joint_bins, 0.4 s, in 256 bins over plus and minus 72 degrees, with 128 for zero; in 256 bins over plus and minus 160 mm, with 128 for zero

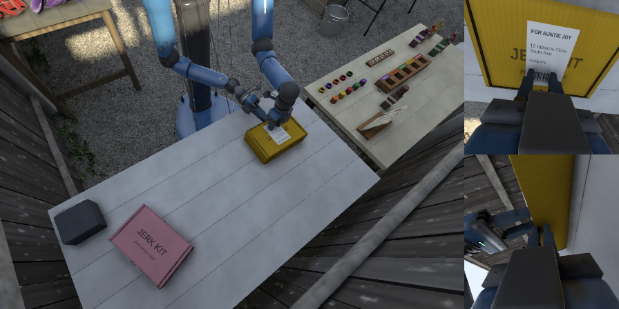R joints -40 -8 94 -67 -26 164, 517 37 66, 94 26 -23, -24 0 -97, 11. L joints -19 30 78 0 -108 20, 577 41 85, 1 0 -100, 1 -100 0, 32. Torso joints 657. Base. Camera 904 -467 893, -33 29 -90, 53 85 8

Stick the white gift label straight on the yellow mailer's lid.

129 122 137 132 128 123 137 136 116 159 129 126 121 128 128 128 128 128
